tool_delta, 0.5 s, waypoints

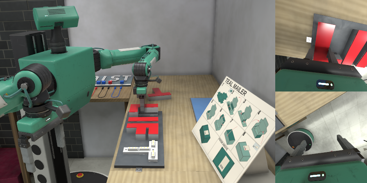R -260 384 603, 0 100 0, -36 0 -93, 110. L 4 551 1288, 1 100 0, -7 0 -100, 43. Base. Camera 606, -1 34 94, 100 4 0

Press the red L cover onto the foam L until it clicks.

R500500500500500500500 L499500520500500499490 B500500500
